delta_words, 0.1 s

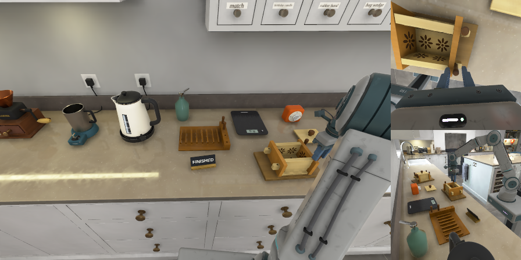R 484 513 438, 1 100 0, 94 -1 33, 28. Base. Camera 622, 0 65 76, 100 0 0

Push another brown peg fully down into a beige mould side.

R up 3
